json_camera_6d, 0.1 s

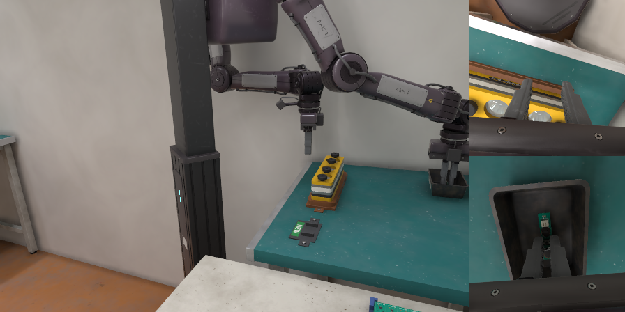R 617 75 1015, 5 95 31, 92 8 -39, 8. L 236 -24 1120, 5 95 31, 21 -32 93, 36. Base. Camera 446, -5 -95 -31
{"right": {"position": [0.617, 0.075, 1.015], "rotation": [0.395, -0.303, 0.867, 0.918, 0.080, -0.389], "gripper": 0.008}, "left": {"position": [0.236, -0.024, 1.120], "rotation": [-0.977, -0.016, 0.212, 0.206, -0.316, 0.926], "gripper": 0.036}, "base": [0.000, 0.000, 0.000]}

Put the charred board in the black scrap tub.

{"right": {"position": [0.617, 0.084, 1.018], "rotation": [0.397, -0.307, 0.865, 0.916, 0.075, -0.394], "gripper": 0.022}, "left": {"position": [0.235, -0.024, 1.120], "rotation": [-0.977, -0.017, 0.212, 0.206, -0.316, 0.926], "gripper": 0.036}, "base": [0.000, 0.000, -0.001]}
